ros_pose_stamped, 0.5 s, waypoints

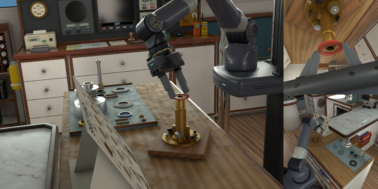R 488 458 1036, -28 44 -85, -84 -54 0, 53. Base. Camera 784 1475 1368, -17 -94 -30, -98 19 -6
pose: {position: {x: 0.4877, y: 0.4576, z: 1.0364}, orientation: {x: -0.846, y: 0.459, z: 0.237, w: 0.131}}
gripper: {position: 0.0533}
base: {forward: 0.0000, left: 0.0000, turn_left: 0.000}

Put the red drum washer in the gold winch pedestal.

pose: {position: {x: 0.4873, y: 0.4568, z: 0.9906}, orientation: {x: -0.846, y: 0.459, z: 0.237, w: 0.131}}
gripper: {position: 0.0474}
